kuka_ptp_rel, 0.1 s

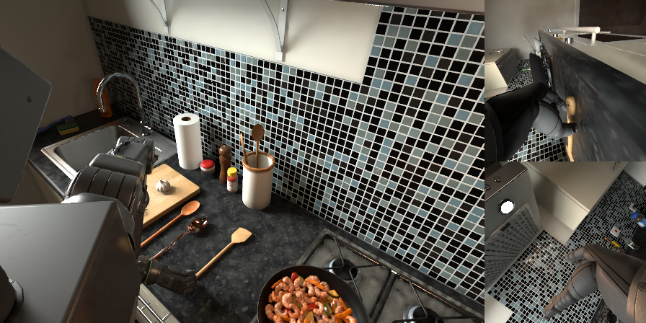R joints 32 22 -3 114 -109 50 -108, 555 -114 505, 11 98 15, 99 -12 4, 81, tips 13 -10 103, 18 89 104, 3 90 105, -11 90 102, -24 88 86. L joints -21 74 -80 113 -81 -76 76, 158 355 10, 57 54 -62, -71 71 -4, 14, tips 13 -21 105, 12 -58 105, 5 -37 63, -8 -34 55, -18 -33 50. Torso joints 925. Camera 255 -126 785, 8 81 -59, 100 -8 2

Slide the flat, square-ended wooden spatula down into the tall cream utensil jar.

R: PTP_REL {A1 0.11, A2 -0.03, A3 -0.07, A4 -0.07, A5 -0.08, A6 0.02, A7 0.05}
L: PTP_REL {A1 -0.58, A2 -0.04, A3 0.61, A4 -0.10, A5 -0.16, A6 0.14, A7 0.10}
L: GRIP(14.3)
